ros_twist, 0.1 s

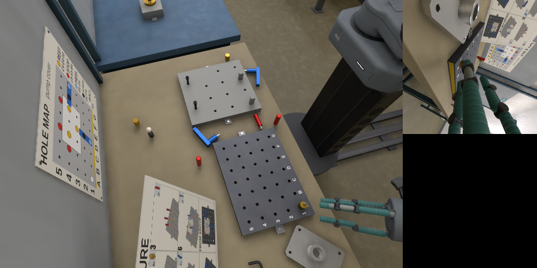R 397 445 924, 79 -47 -38, 61 65 46, 42. Base. Camera 731 486 1606, -9 -47 -88, -96 26 -4

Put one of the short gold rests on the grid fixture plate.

twist: {linear: {x: 0.018, y: -0.013, z: 0.025}, angular: {x: 0.41, y: 0.75, z: -0.01}}
gripper: {position: 0.042}
cmd_vel: {linear: {x: 0.000, y: 0.000}, angular: {z: 0.00}}
